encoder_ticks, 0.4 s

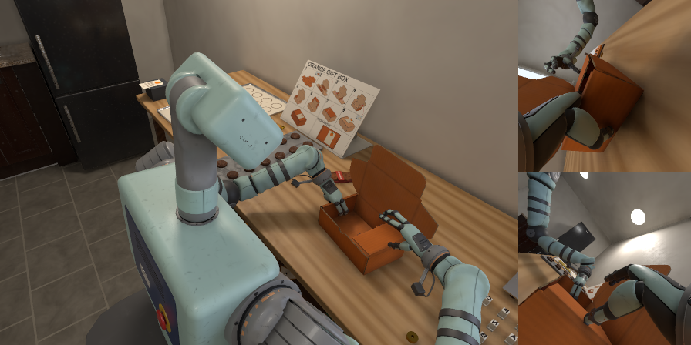R joints 35 38 -22 89 140 -64 -56, 501 -89 116, 14 75 -65, 10 64 76, 67, tips 13 9 107, 17 88 105, 3 90 105. L joints 38 20 -10 84 97 -96 -49, 535 106 20, 32 -20 -93, 11 98 -17, 3, tips 11 -34 101, 17 -49 103, 4 -50 104. Torso joints 260. Base. Camera -104 -369 757, 45 66 -61, 82 -57 0
2448,2480,1797,3063,3638,1322,1411,67,13,9,107,17,88,105,3,90,105,2481,2281,1938,3007,3151,951,1492,3,11,-34,101,17,-49,103,4,-50,104,260,0,0,2048

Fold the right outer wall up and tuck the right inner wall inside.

2445,2461,1798,3046,3643,1318,1394,81,17,-19,100,17,89,104,3,90,105,2477,2271,1940,2993,3136,963,1465,0,16,-55,91,17,-39,99,4,-42,101,259,0,0,2048
